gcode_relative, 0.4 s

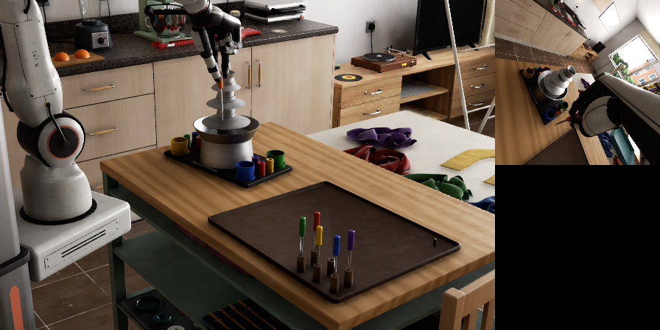R 558 -93 1228, 11 -17 -98, 96 29 6, 1, tips 22 55 176, 34 76 178, 8 79 177, -14 61 79, -31 59 72. Base. Camera -938 -1165 1703, 78 51 -37, 55 -84 0

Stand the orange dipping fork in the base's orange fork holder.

G91 G1 X47.1 Y81.6 Z-1.0 A0.0 B0.0 C-2.1 S0.0
